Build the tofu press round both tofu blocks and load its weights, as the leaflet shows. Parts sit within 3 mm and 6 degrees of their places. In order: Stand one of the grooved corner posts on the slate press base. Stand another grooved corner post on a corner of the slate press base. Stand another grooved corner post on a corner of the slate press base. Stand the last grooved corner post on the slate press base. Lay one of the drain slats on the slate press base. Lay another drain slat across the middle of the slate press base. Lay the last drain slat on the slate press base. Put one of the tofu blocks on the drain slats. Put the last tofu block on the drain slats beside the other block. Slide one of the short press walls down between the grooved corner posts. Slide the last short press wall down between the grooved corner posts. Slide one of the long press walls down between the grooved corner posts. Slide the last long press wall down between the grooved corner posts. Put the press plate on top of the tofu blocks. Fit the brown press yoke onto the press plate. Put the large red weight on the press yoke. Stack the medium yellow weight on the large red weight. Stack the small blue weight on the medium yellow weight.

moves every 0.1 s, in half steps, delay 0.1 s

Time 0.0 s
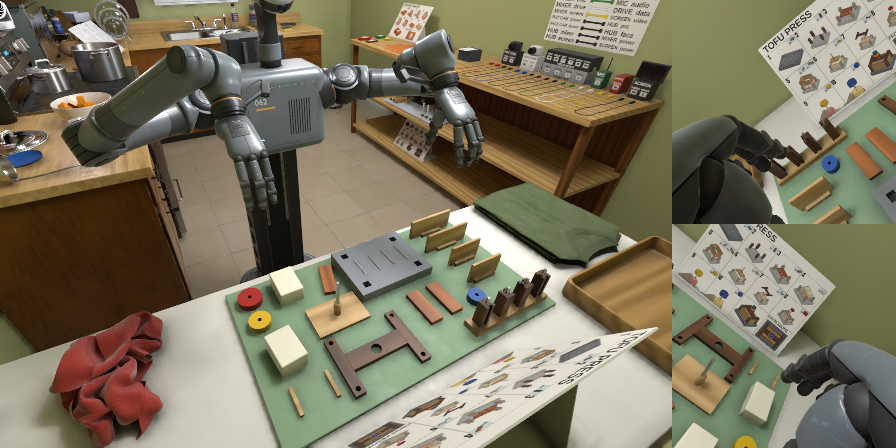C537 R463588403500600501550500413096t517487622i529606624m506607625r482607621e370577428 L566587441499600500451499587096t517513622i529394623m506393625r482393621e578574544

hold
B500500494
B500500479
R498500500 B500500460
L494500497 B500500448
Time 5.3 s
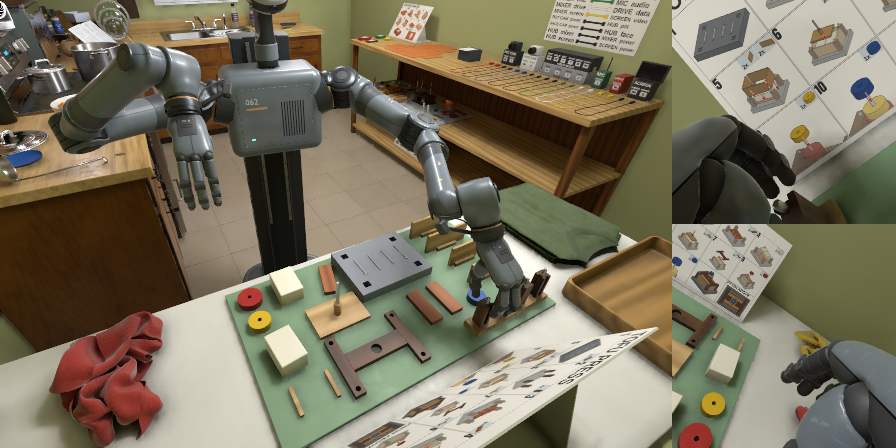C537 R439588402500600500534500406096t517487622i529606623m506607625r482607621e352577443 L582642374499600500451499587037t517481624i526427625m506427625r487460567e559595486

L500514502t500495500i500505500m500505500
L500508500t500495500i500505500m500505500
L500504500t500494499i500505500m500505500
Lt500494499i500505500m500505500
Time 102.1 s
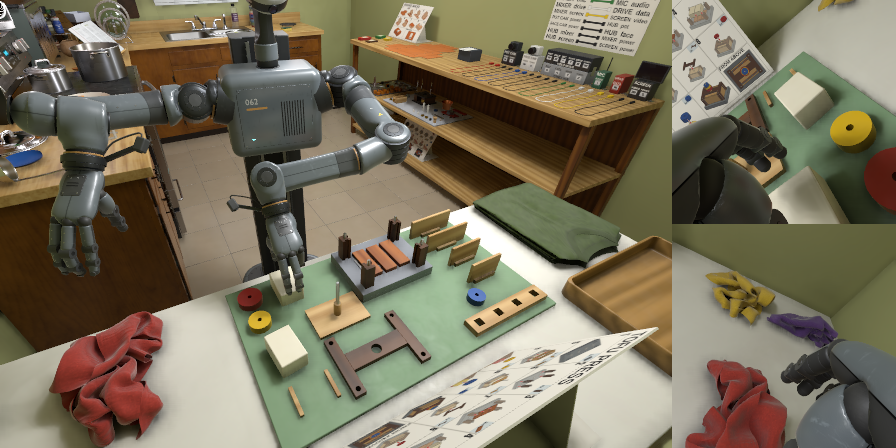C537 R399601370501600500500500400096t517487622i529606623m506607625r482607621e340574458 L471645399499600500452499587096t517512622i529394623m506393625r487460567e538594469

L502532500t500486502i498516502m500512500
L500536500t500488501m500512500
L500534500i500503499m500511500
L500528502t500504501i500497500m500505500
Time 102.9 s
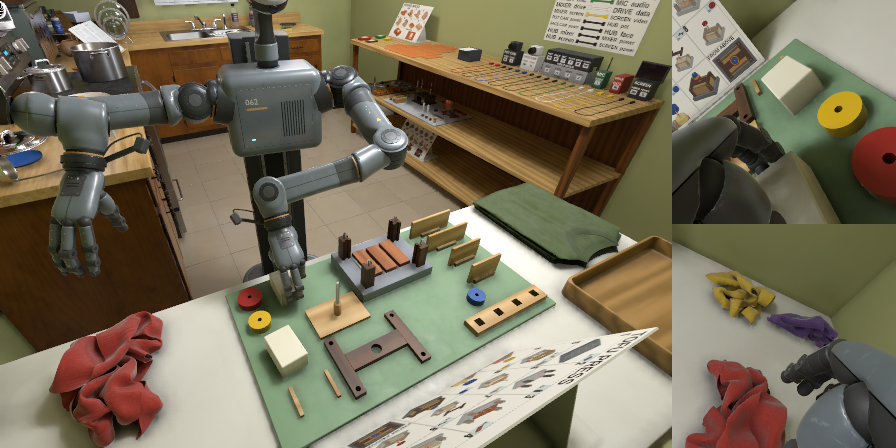C537 R399601370501600500500500400096t517487622i529606623m506607625r482607621e340574458 L472654399499600501451499587084t517507624i528406625m506406624r487460566e537599470

Lr500500497
Li500505500m500504500r500500497
Li500507500m500505500r500500497
Lm500506500r500500497
hold
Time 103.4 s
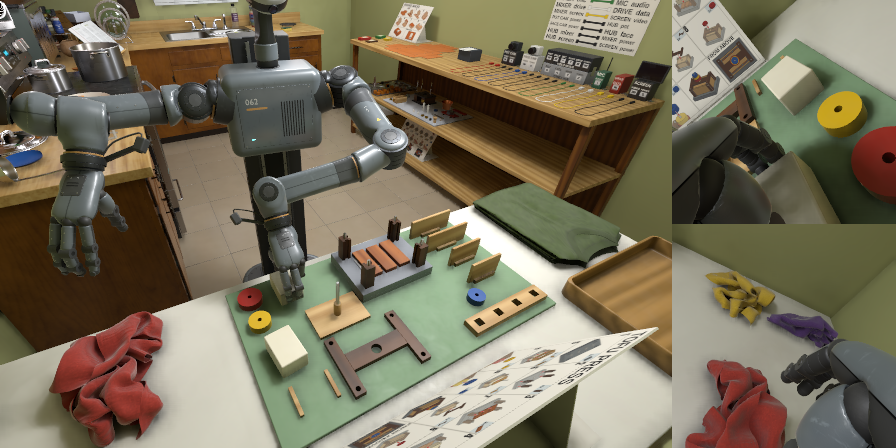C537 R399601370501600500500500400096t517487622i529606623m506607625r482607621e340574458 L472655399499600500451499587077t517501625i528408625m506408625r487460560e537599470

Lt500493501i500506501r500499497
hold
hold
Li500506500m500504500r500499498
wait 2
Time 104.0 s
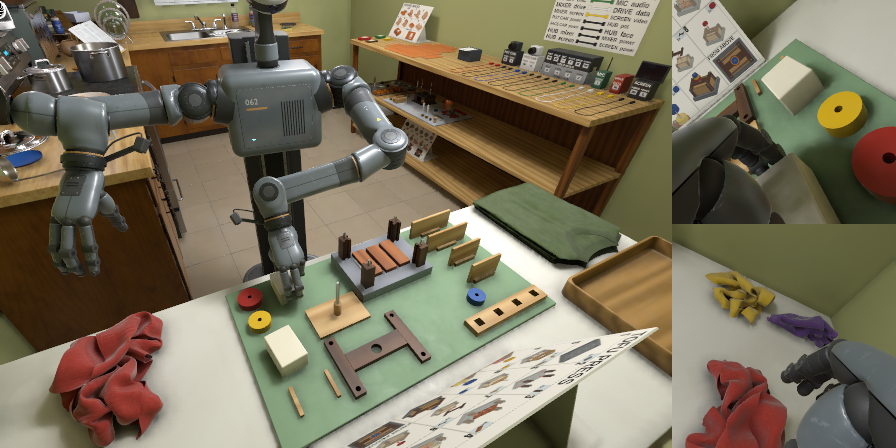C537 R399601370501600500500500400096t517487622i529606623m506607625r482607621e340574458 L472655399499600500451499587074t516500625i528410625m506409625r487458557e537599470

hold
L500482502
L502462502t501496500i500504500r500499500e508478497
L514438505t501497500i500503500m500502500
L527422510t500498500
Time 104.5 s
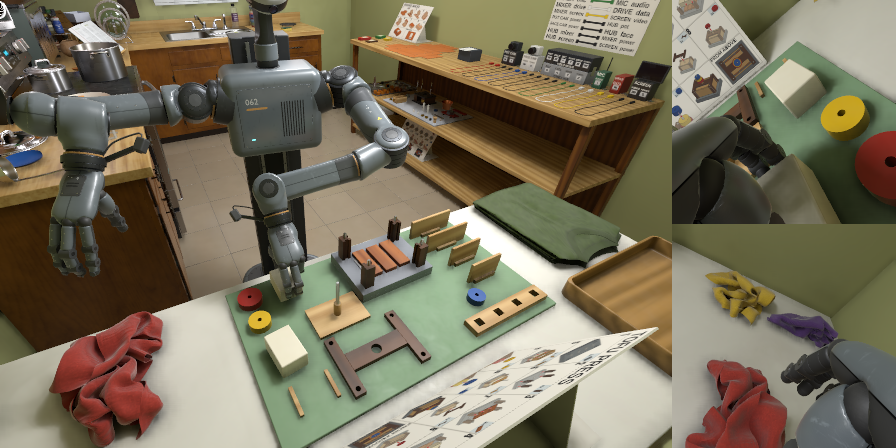C537 R399601370501600500500500400096t517487622i529606623m506607625r482607621e340574458 L472651399499600501452499587073t516500625i527411625m506410625r487458556e538597470

L547418518r500500501
L562424524
L576436529e565464540
L583448534r500501501
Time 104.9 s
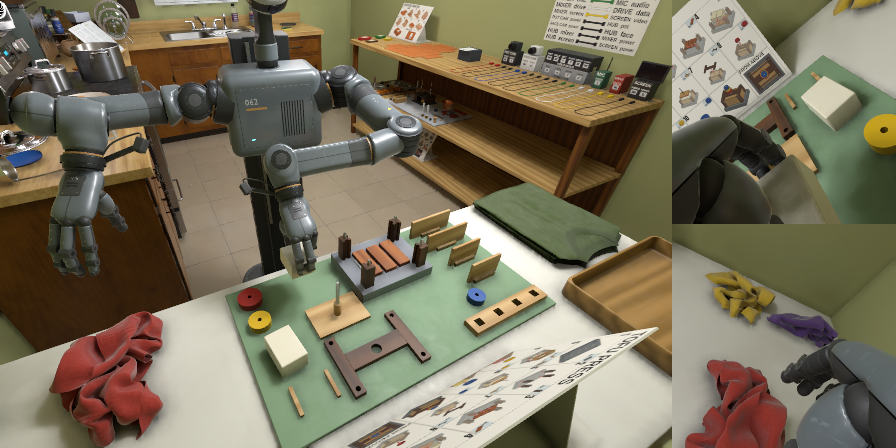C537 R399601370501600500500500400096t517487622i529606623m506607625r482607621e340574458 L483633403499600500452500588073t516500625i527411625m506411625r486457557e551588476

L587458534
L591468536t500498500r500501501
L595476537r500500501
L595484537e557480583
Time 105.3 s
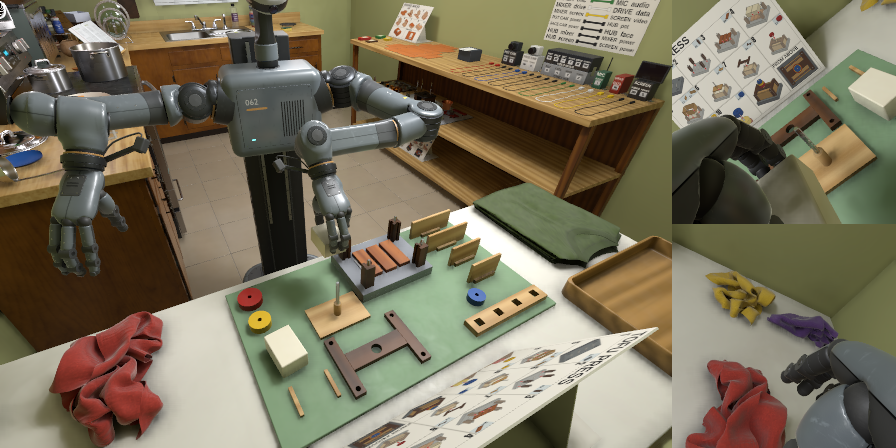C537 R399601370501600500500500400096t517487622i529606623m506607625r482607621e340574458 L503624411499600500452500588073t516501624i527411625m506411625r487458558e566584491

L595496537e549476585
L595506537e542478590
L591522536e534484591
L585534534e525484583
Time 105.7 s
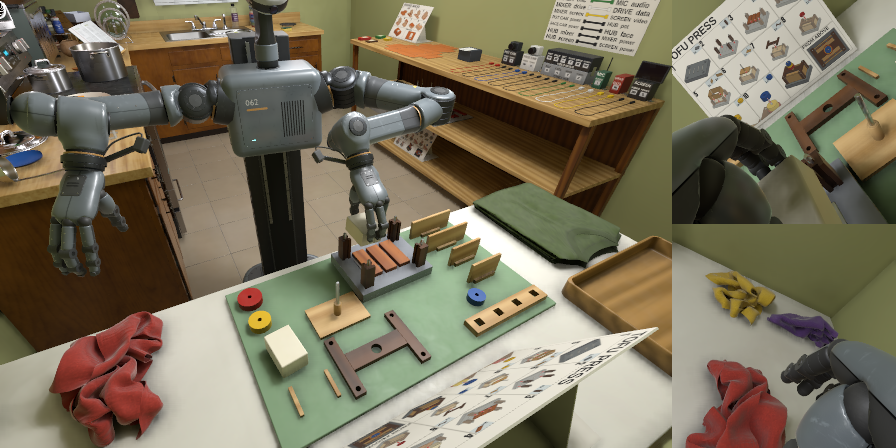C537 R399601370501600500500500400096t517487622i529606623m506607625r482607621e340574458 L524625419499600500452500588073t516501624i527411625m506411625r487458559e575580511

L568554528
L549564518
L527554508r500500501
L512538503
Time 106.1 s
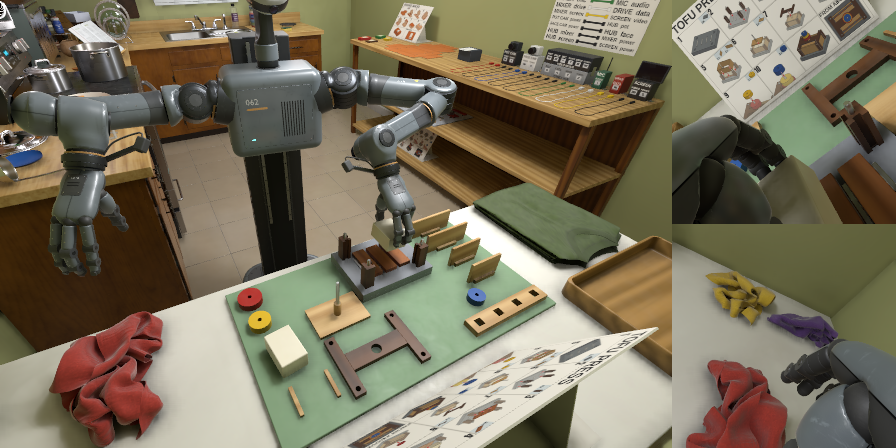C537 R399601370501600500500500400096t517487622i529606623m506607625r482607621e340574458 L537637424499600501452499587073t516501624i527411625m506411625r487458559e578581521

L502520502
hold
hold
hold
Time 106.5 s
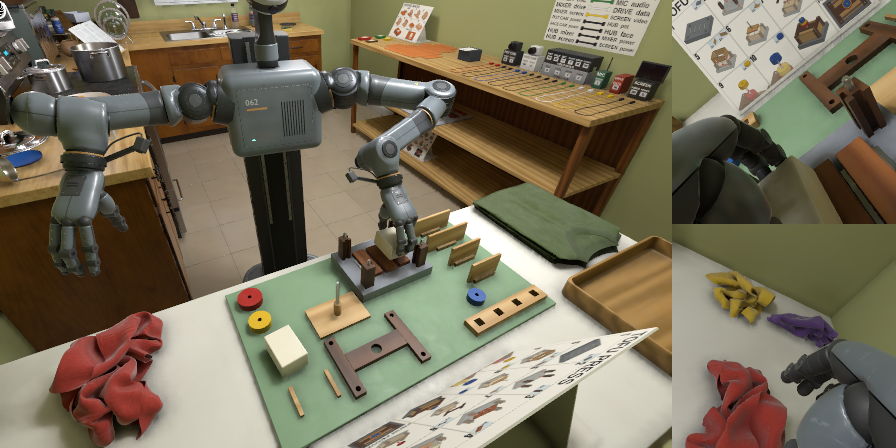C537 R399601370501600500500500400096t517487622i529606623m506607625r482607621e340574458 L538641424499600500451499587073t516501624i527411625m506411625r487458560e578582522

L498498500500500496500
L498498500503500492500
L496498498505500488500
L496496498507500485500
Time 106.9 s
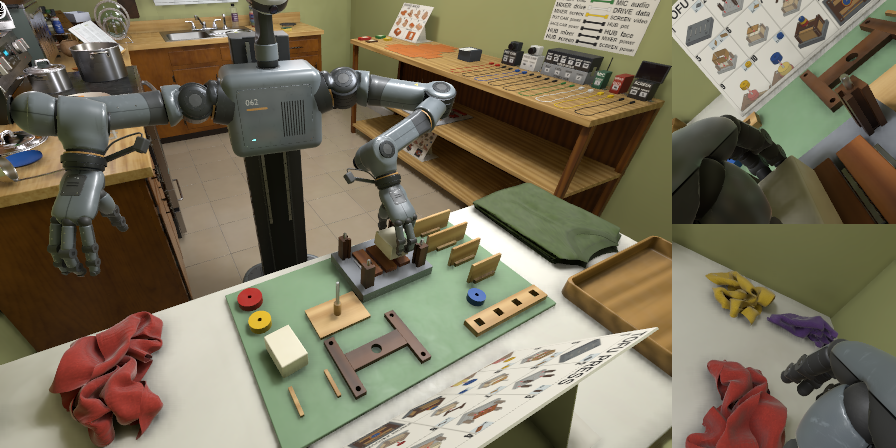C537 R399601370501600500500500400096t517487622i529606623m506607625r482607621e340574458 L538640424505600502452500587073t516501624i527411625m506411625r487458560e577583519

L496496498507498487500
L496498500505498490500
hold
hold
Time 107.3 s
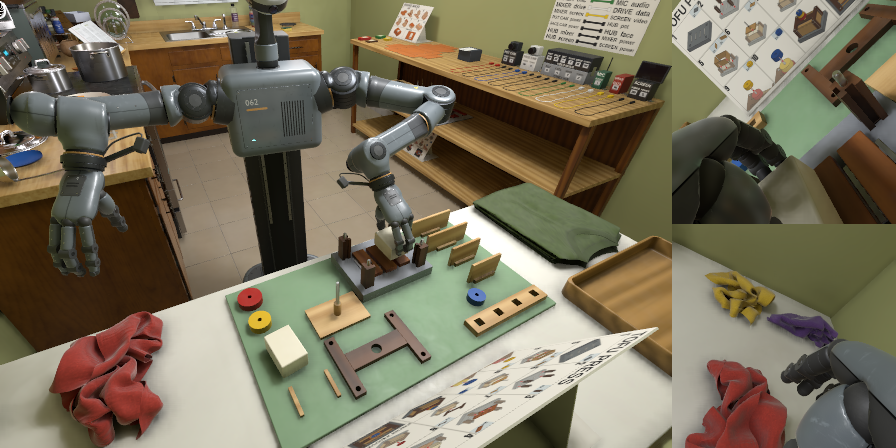C537 R399601370501600500500500400096t517487622i529606623m506607625r482607621e340574458 L537640424512599506451501587074t516501624i527411625m506411625r487458560e576584515

hold
L500502500
L500508500
L500512500
L500514500500502498500
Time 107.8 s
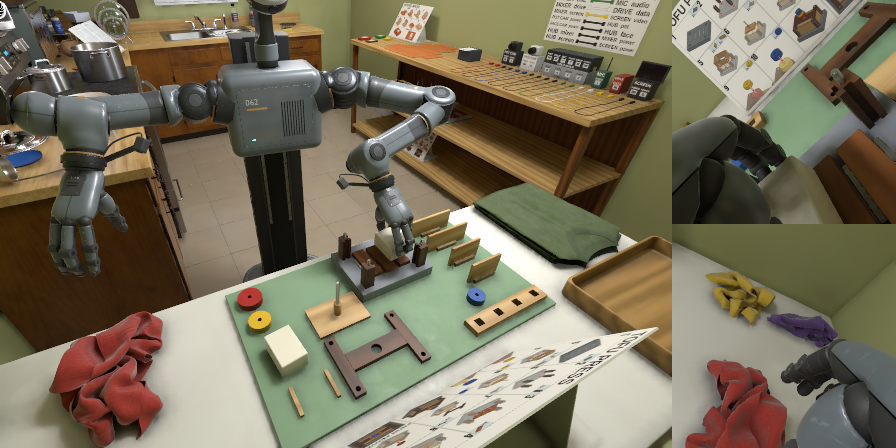C537 R399601370501600500500500400096t517487622i529606623m506607625r482607621e340574458 L538641424512599506451501587074t516501624i527411625m506411625r487458560e576585515

L500512500
L500506500500500500500
hold
hold
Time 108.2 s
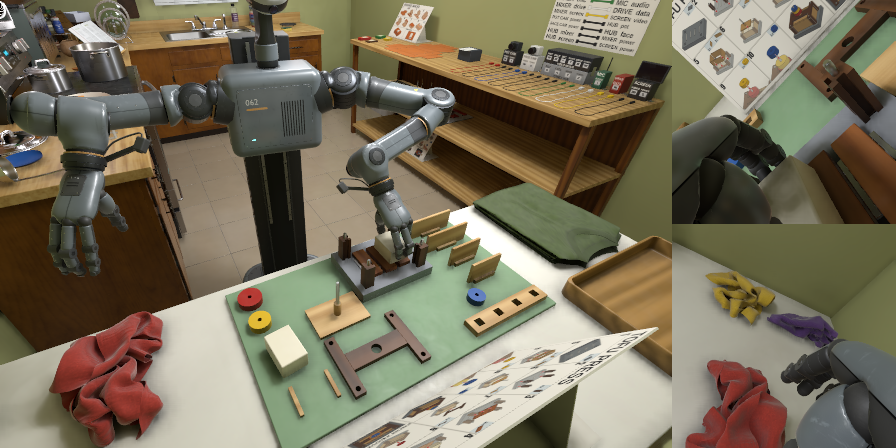C537 R399601370501600500500500400096t517487622i529606623m506607625r482607621e340574458 L538644424513599506451501587074t516501624i527411625m506411625r487458560e576586515

L500502500t500498500i500501500
Lt500501500i500501500m500500501
L500500500i500499500m500499500
Lt500502500i500498500m500498500
Lt500502500i500497500m500497499
Lt500503500i500497500m500496500
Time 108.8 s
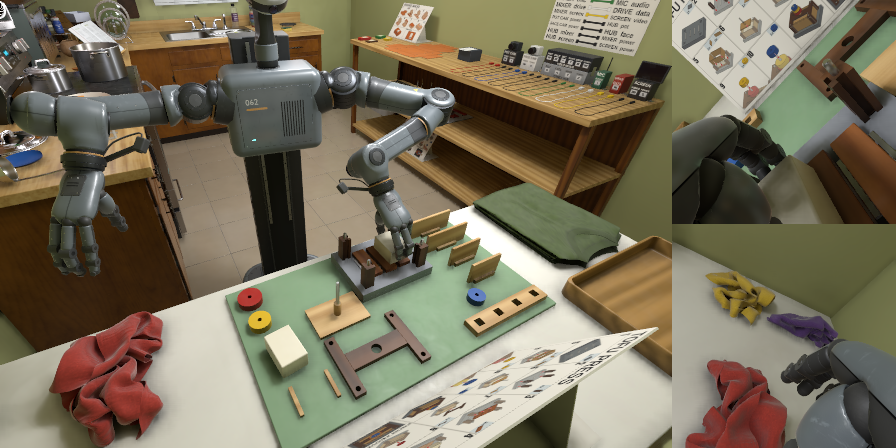C537 R399601370501600500500500400096t517487622i529606623m506607625r482607621e340574458 L538644424513599506451501587078t516504624i528410625m506409625r487458560e576586515

Lt501508498i501488500m500488500r500501503
Lt501509497m500485500r500501505
Lt501508497r500501505
Lt500503499i501495498r500501504
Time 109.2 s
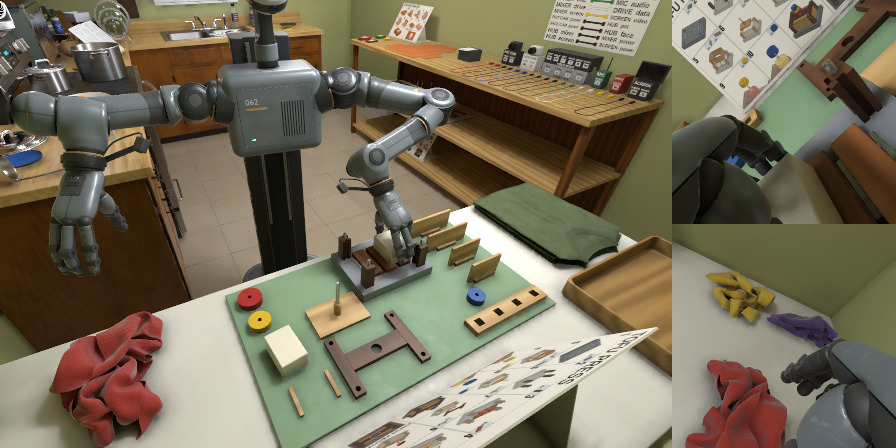C537 R399601370501600500500500400096t517487622i529606623m506607625r482607621e340574458 L538644424513599506451501587096t517511622i529398625m506396625r487459563e576586515

hold
Li500497499
hold
hold
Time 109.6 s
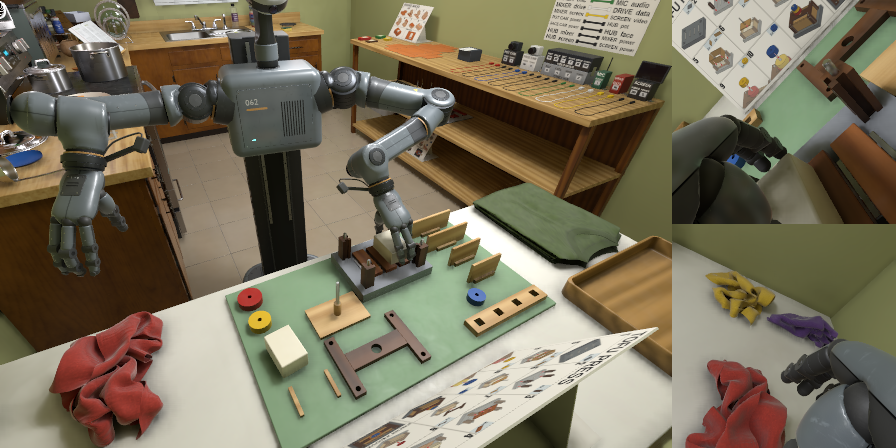C537 R399601370501600500500500400096t517487622i529606623m506607625r482607621e340574458 L538644424513599506451501587096t517513622i529394623m506393625r487460566e576586515

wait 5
L500498500
hold
L500496500
hold
hold
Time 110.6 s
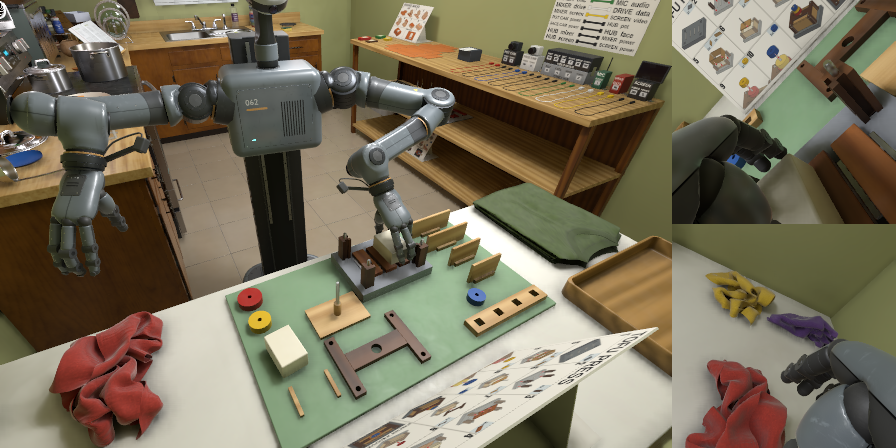C537 R399601370501600500500500400096t517487622i529606623m506607625r482607621e340574458 L538643424513599506451501587096t517513622i529394623m506393625r487460566e576586515

L500498500
hold
hold
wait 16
L502496498
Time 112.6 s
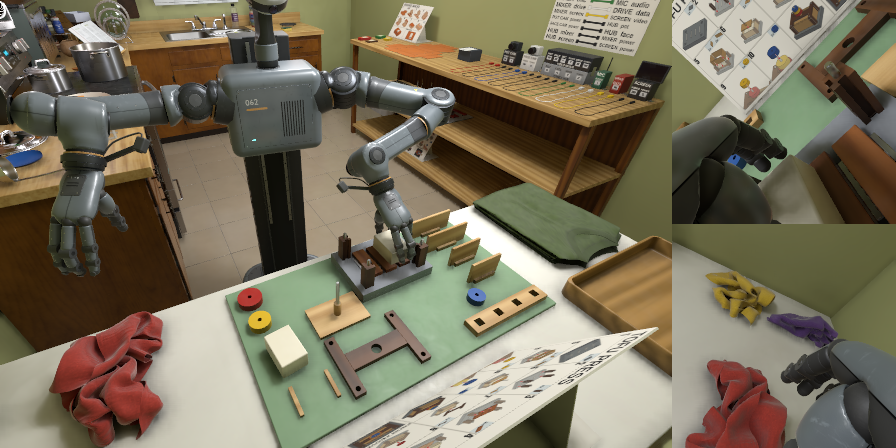C537 R399601370501600500500500400096t517487622i529606623m506607625r482607621e340574458 L538643424513599506451501587096t517513622i529394623m506393625r487460566e576585515

L502492496
L502494496
L502498496
L502500496
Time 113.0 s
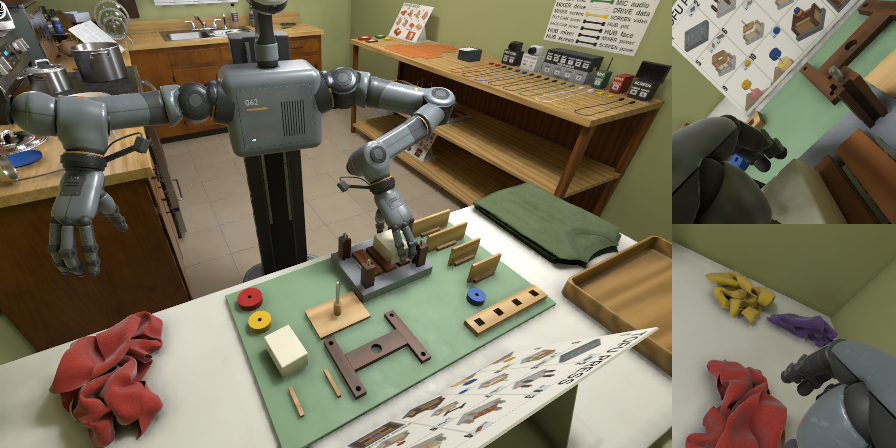C537 R399601370501600500500500400096t517487622i529606623m506607625r482607621e340574458 L538642423513599506451501587096t517513622i529394623m506393625r487460566e576585514

hold
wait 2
L500500502
L498500504t500499501
L498500504
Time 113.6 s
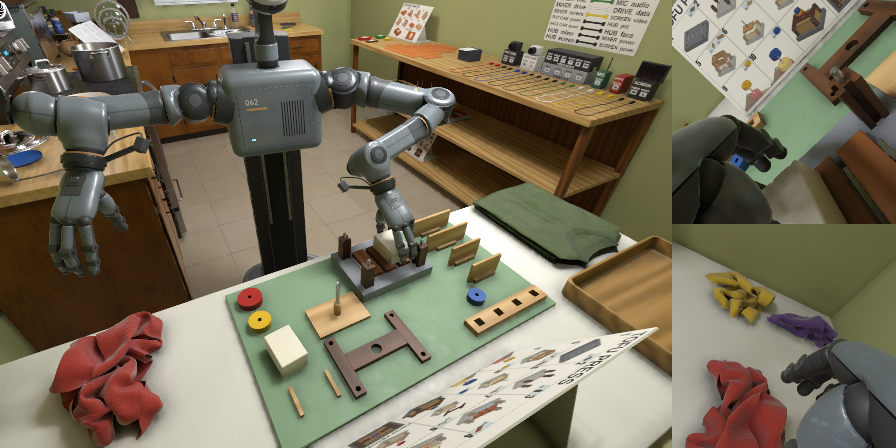C537 R399601370501600500500500400096t517487622i529606623m506607625r482607621e340574458 L538642423513599506451501587096t517514621i529394623m506393625r487460566e576585514

hold
hold
hold
hold
L502500498
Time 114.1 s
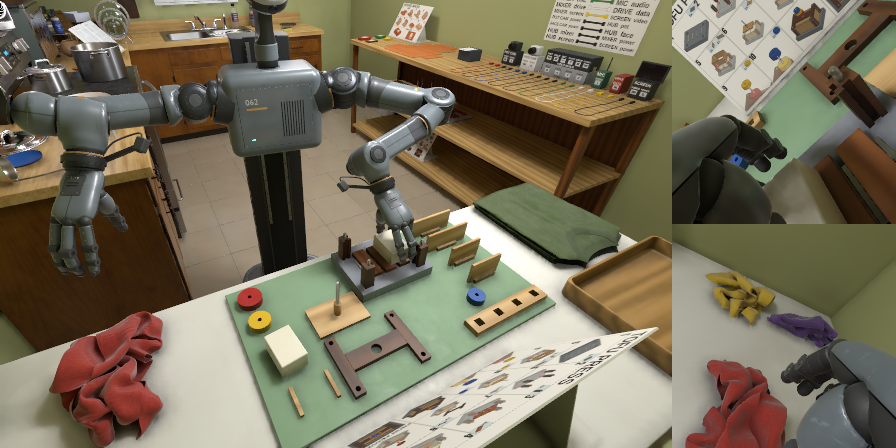C537 R399601370501600500500500400096t517487622i529606623m506607625r482607621e340574458 L538642423513599506451501587096t517513622i529394623m506393625r487460566e576585514

L502500496
L502500496
hold
L500500498
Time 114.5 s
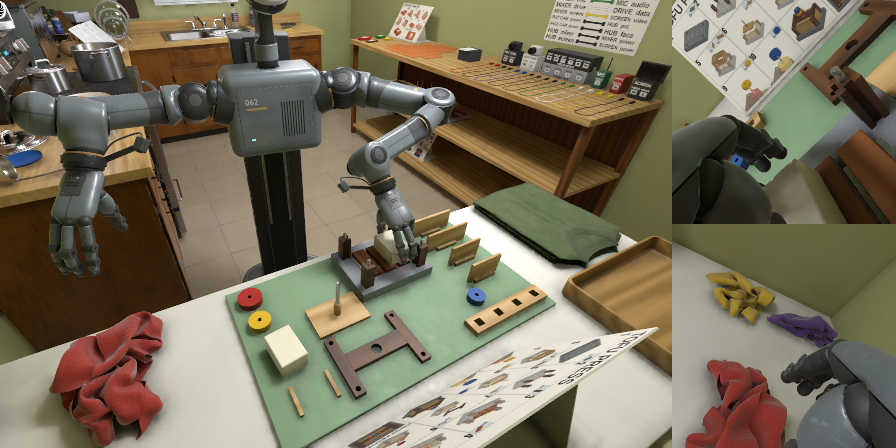C537 R399601370501600500500500400096t517487622i529606623m506607625r482607621e340574458 L538642422513599506451501587096t517513622i529394623m506393625r487460566e576585514

hold
hold
L500500502
hold
L500500502
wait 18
Rr500498500
Rr502475501
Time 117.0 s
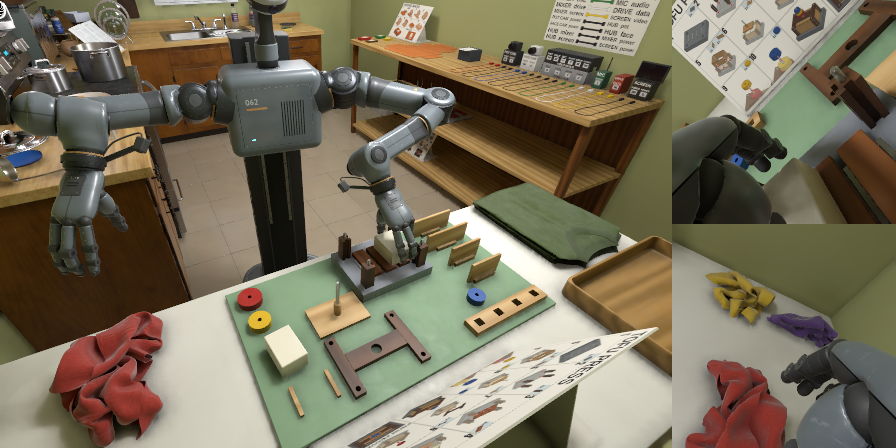C537 R399601370501600500500500400096t517487622i529606623m506607625r482606621e340574458 L538642423513599506451501587096t517513622i529394623m506393625r487460566e576585514

Rr505445485
Rr505441460
Rr502461446
Rr501486464
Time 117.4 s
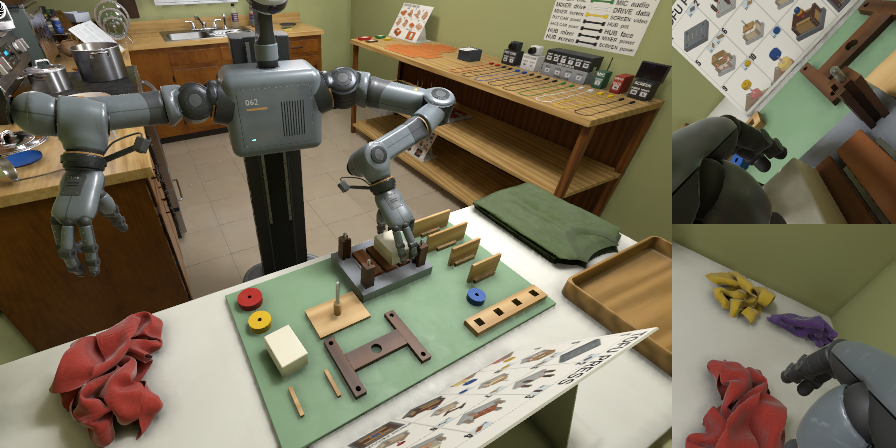C537 R399601370501600500500500400096t517487622i529606623m506607625r487542585e340574458 L538642423513599506451501587096t517513622i529394623m506393625r487460566e576585514

hold
Rr500500495
hold
hold
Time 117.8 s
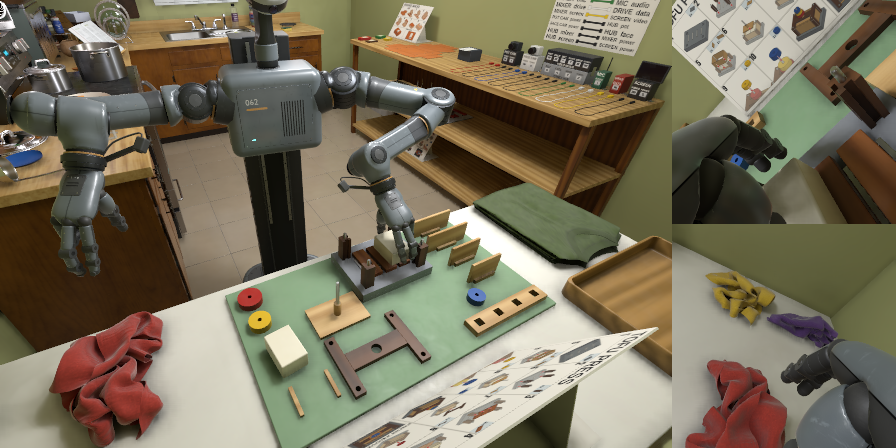C537 R399601370501600500500500400096t517487622i529606623m506607625r487540568e340574458 L538642423513599506451501587096t517513622i529394623m506393625r487460566e576585514

hold
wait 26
R502500500498502498500
R506500501499502494500
R512500501499504490500e498498504
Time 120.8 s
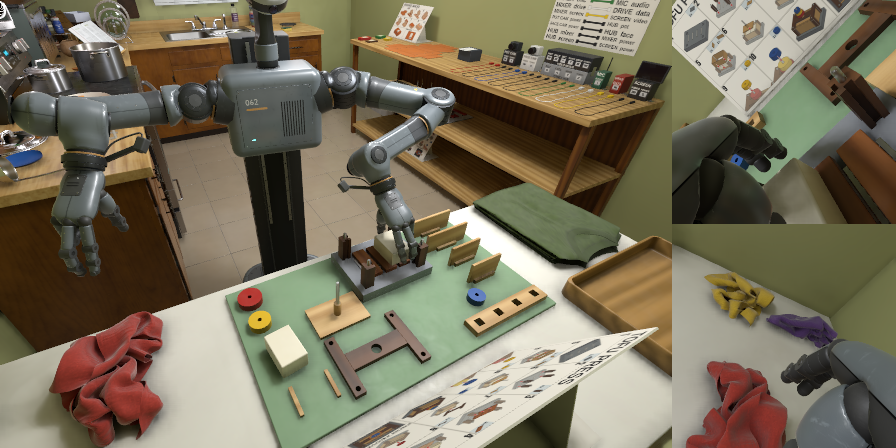C537 R400601370503600500499500400096t517487622i529606623m506607625r487541567e339574459 L538642423513599506451501587096t517513622i529394623m506393625r487460566e576585514

R520500500499506484500e498496504
R528498501498508478500e498498504
R534498503499510472500e497494506
R538496503499512468500e495494508 Le500496498
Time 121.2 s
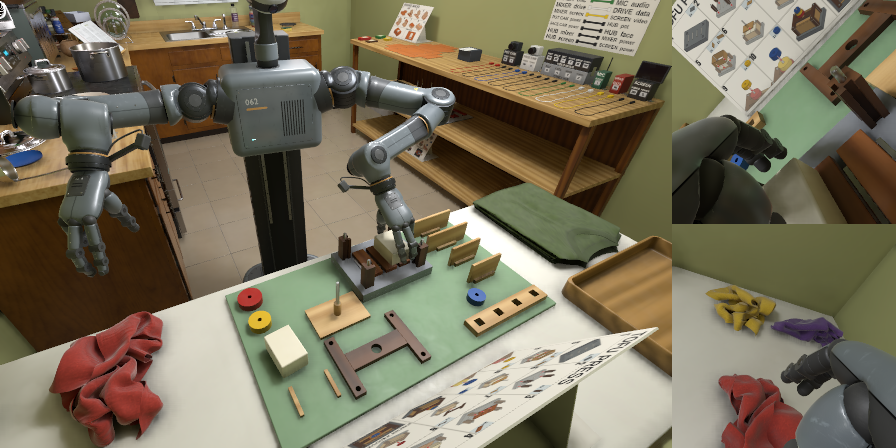C537 R405601370516599498494499400096t517487622i529606623m506607625r487541567e339574459 L538642423513599506451501587096t517513622i529394623m506393625r487460566e576585514

R542494504501516462500e495498508
R548490504502518454500e495494510
R552488505505520448500e495496510
R552484507509524445500e495494510
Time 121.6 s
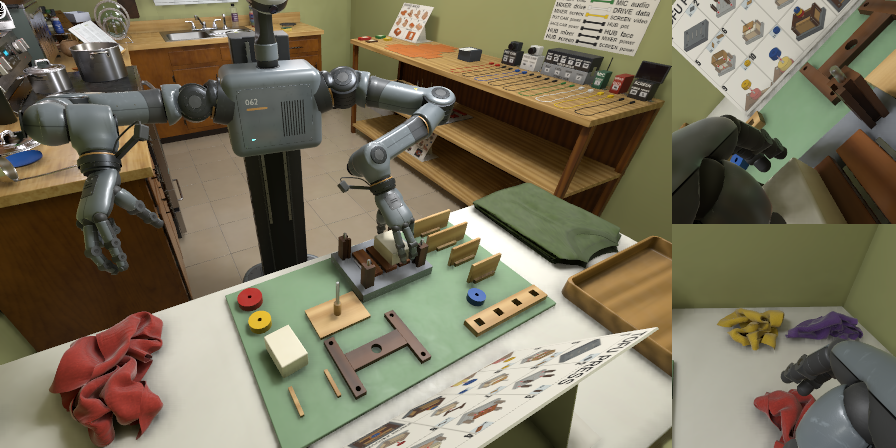C537 R416599371545589496482505402096t517487622i529606623m506607625r487541567e338573461 L538642423513599506451501587096t517513622i529394623m506393625r487460566e576585514

R552476507512526439500e495488512 L500498500
R552472507514528433500e495492512
R548468506521530428500e495494512
R542462502525532424500e495490512
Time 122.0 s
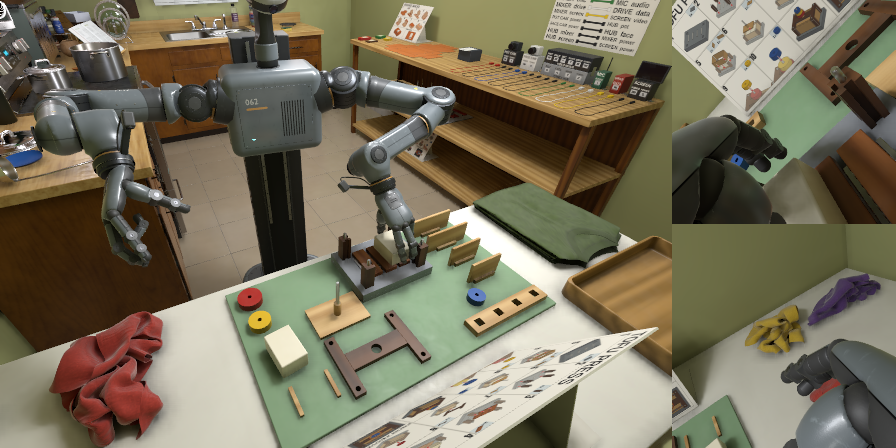C537 R429592372580559490469527409096t517487622i529606623m506607625r487541567e337571463 L538642423513599506451501587096t517513622i529394623m506393625r487460566e576584514

R534460499529534418500e495488514
R524458498536536415500e495490514
R515458493540536413500e497486512
R503458488542538409500e497486512
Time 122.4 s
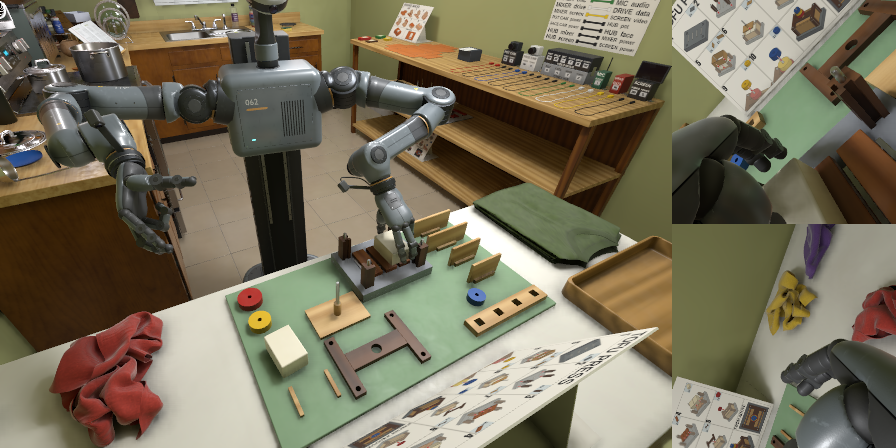C537 R436581371596507474476566429096t517487622i529606623m506607625r487541567e336569466 L538642423513599506451501587096t517513622i529394623m506393625r487460566e576585514

R491462483547538406500e497490510
R480464480549538402500
R466468475551540396500
R454466472552542386500
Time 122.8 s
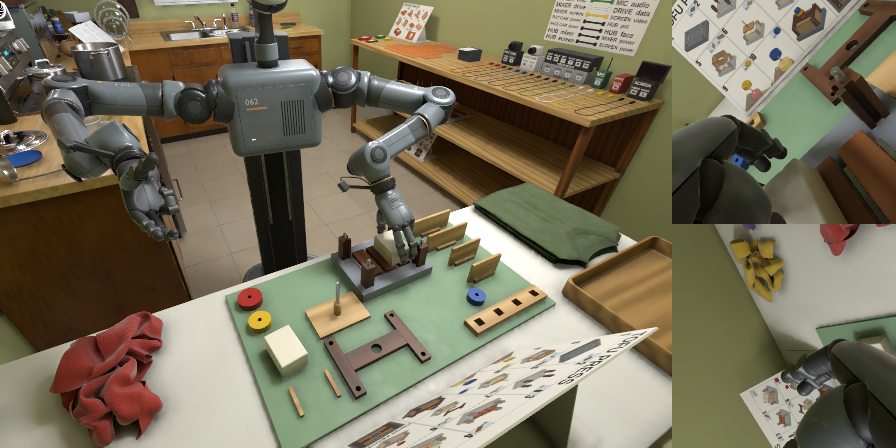C537 R431570365563455436527589464096t517487622i529606623m506607625r487541567e336565469 L538642423513599506451501587096t517513622i529394623m506393625r487460566e576584514

R441460469549544378500e502490504
R427454467543546375500
R422452471534546385500
R428454477525544402500e501508492
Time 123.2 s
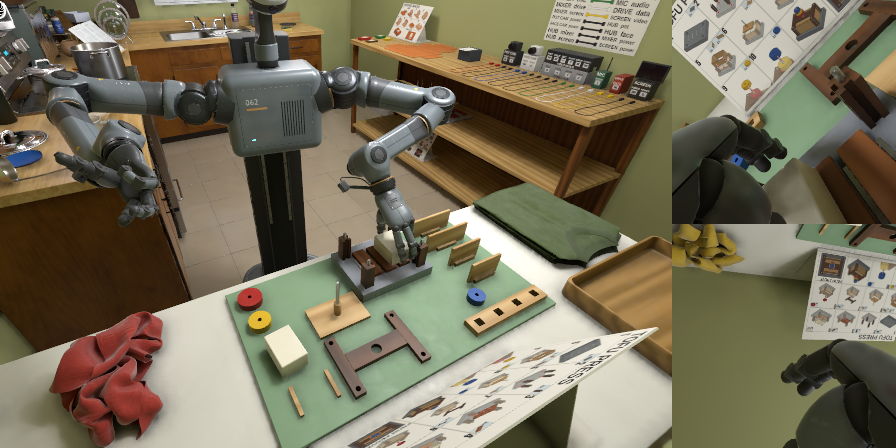C537 R416562358499454411579554471096t517487622i529606623m506607625r487541567e336563469 L538642423513599506451501587096t517513622i529394623m506393625r487460566e576585514

R435458486521540418500e499520490
R444468493522534432500e501520488
R454482498525530440500e503518486
R464496503529526446500e506522482
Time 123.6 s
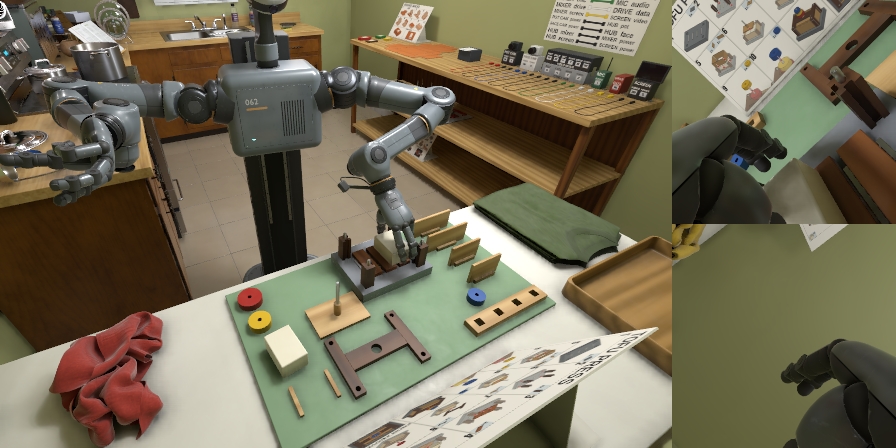C537 R399556355451491413587506451096t517487622i529606623m506607625r487541567e336567467 L538642423513599506451501587096t517513622i529394623m506393625r487460566e576585514

R472514503535522451500e506526480
R480530504538518455500e508532477
R483544507540516455500e508534479
R487556509544514454500e508530483
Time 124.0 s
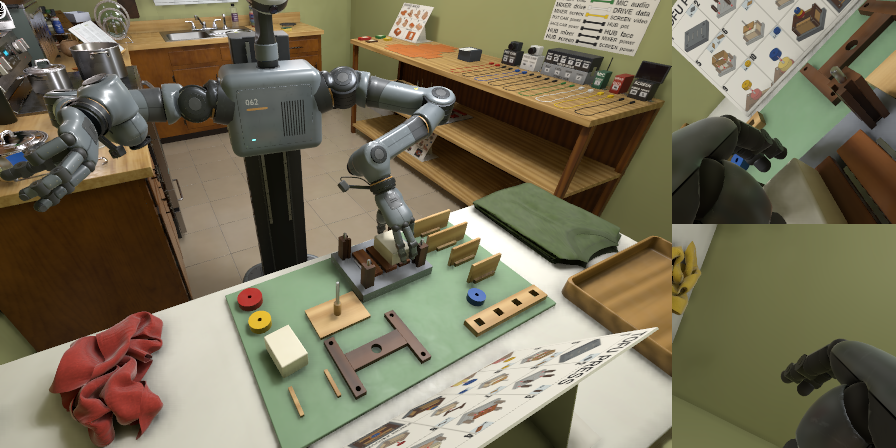C537 R394564356443534425578492438096t517487622i529606623m506607625r487541567e337574463 L538642423513599506451501587096t517513622i529394623m506393625r487460566e576585514

R491564511546514454500e508534481
R495568512546512454500e510536481
R499570514546512454500e509540487
R502570518546512454500e509538489
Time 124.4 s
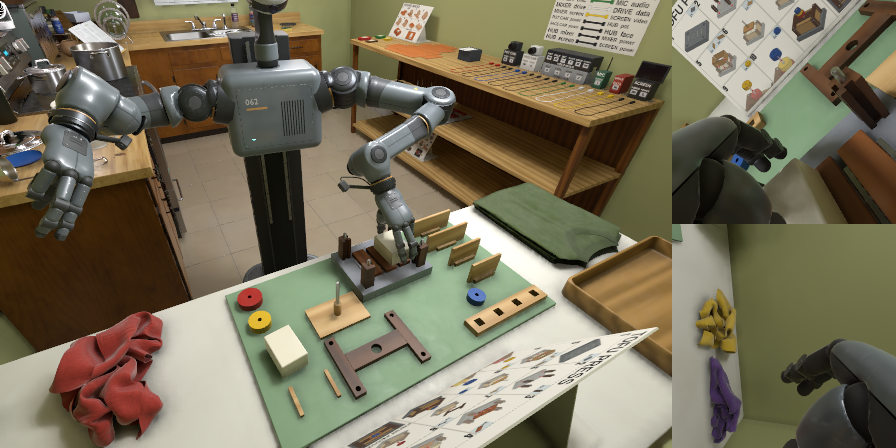C537 R393578359454570445570490429096t517487622i529606623m506607625r487541567e339579460 L538642423513599506451501587096t517513622i529394623m506393625r487460566e576584514

R504564518544510458500e509536491
R506558521540510461500e509536493
R508550521537508465500e509532495
R508542521533506469500e508530497
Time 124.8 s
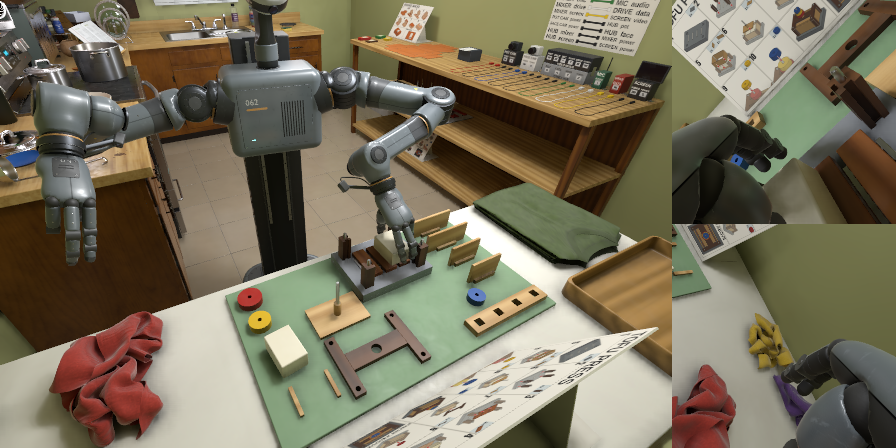C537 R395592364478594475562494421096t517487622i529606623m506607625r487541567e341588458 L538642423513599506451501587096t517513622i529394623m506393625r487460566e576585514

R508534519529506472500
R507526515524504478500
R505520512518504483500
R505512509511502489500
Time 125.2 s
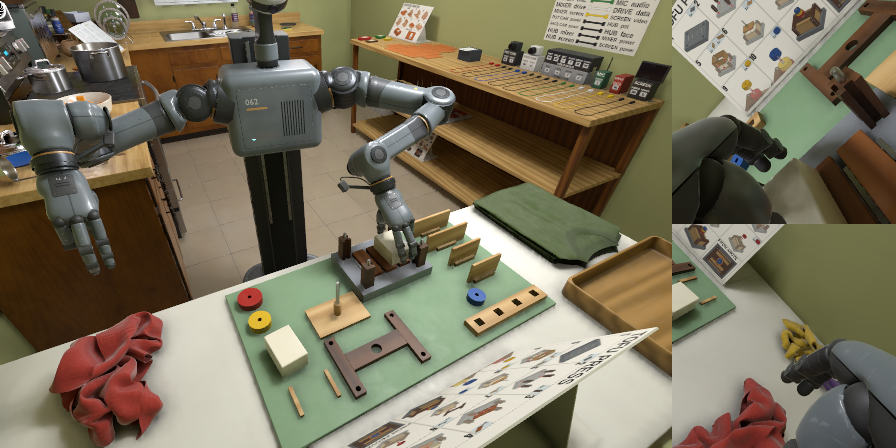C537 R397600369498600497558499418096t517487622i529606623m506607625r487541567e342594457 L538642423513599506451501587096t517513622i529394623m506393625r487460566e576584514

R503506506507500495500
R500502502
hold
R500500500
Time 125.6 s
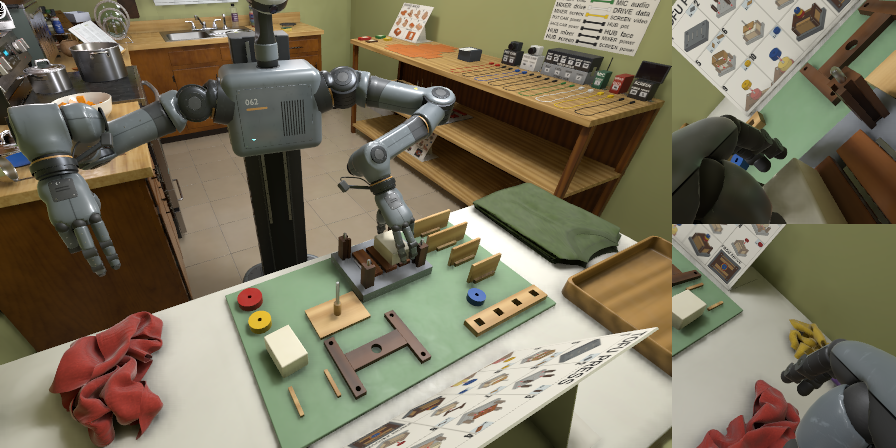C537 R398601370500600500558500418096t517487622i529606623m506607625r487541567e343595457 L538642423513599506451501587096t517513622i529394623m506393625r487460566e576584514

hold
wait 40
R516506497 L500484500
R535512495 L500464502
R555522491 L508448503
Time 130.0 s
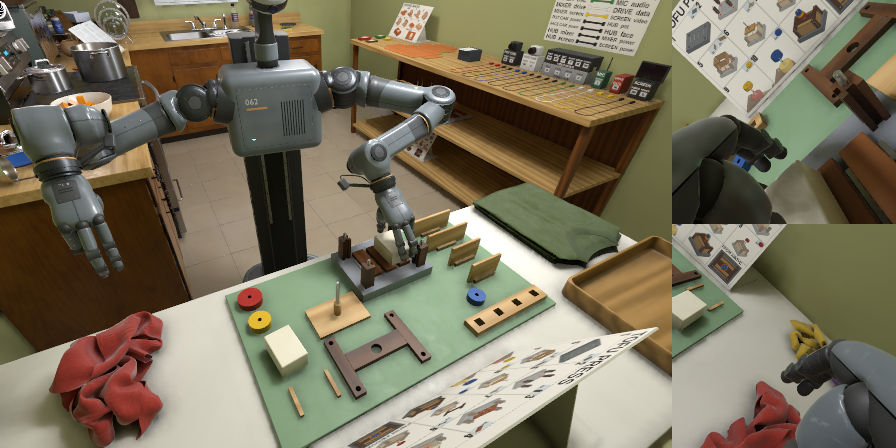C537 R401602369500600500558500418096t517487622i529606623m506607625r487541567e344595456 L538638423513599506451501587096t517513622i529394623m506393625r487460566e576583514

R573530487 L517438508500498502500
R586534484 L537432515500494504500
R590536484 L558430521498492504500
R592540486 L572432527498492504500e503440560
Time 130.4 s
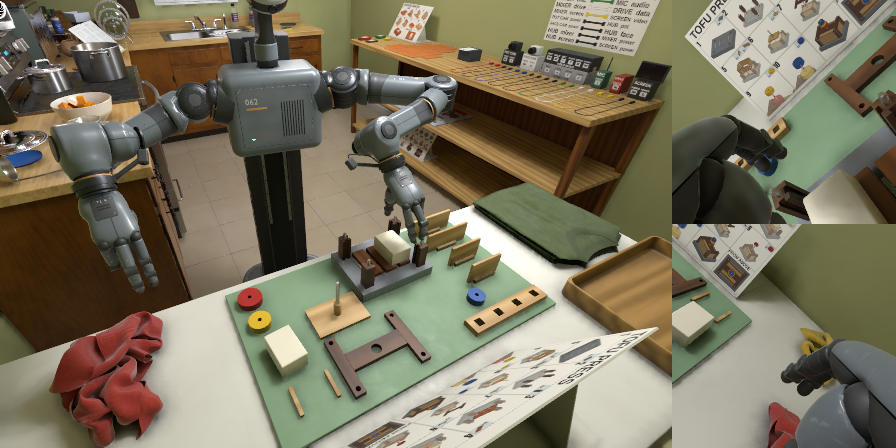C537 R419610366500600500558500418096t517487622i529606623m506607625r487541567e351598448 L546624425510599505448501586096t517513622i529394623m506393625r487460566e578574522

R594540486 L578438529498490504500
R592540484 L580442529497488506500
R590542482 L582446529497488506500
R590542484 L584452530498490504500
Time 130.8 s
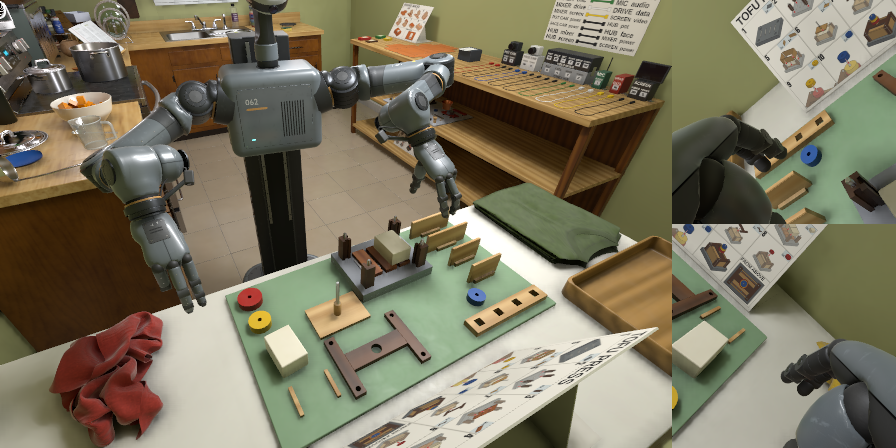C537 R439619362500600500558500419096t517487622i529606623m506607625r487541567e364603440 L563611432506600504441500581096t517513622i529394623m506393625r487460566e577563537

R590544484 L586456532498490504500
R590544484 L587458534497488506500
R588546484 L587462534495488506500
R588550486 L586472532496488504500
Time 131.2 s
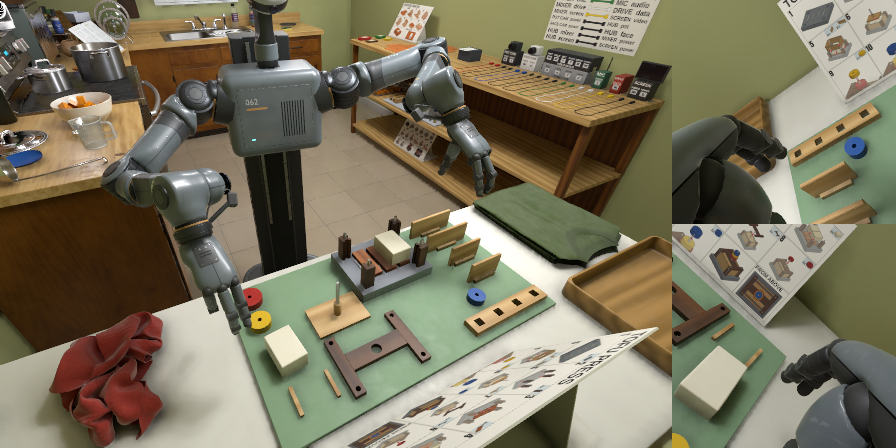C537 R457627359500600501558500419096t517487622i529606623m506607625r487541567e374606435 L580603438502600503436500577096t517513622i529394623m506393625r487460566e574556546

R584552485 L578482529498490504500
R576554485 L556498521498492504500
R565554488 L531512511
R543544492 L512510505
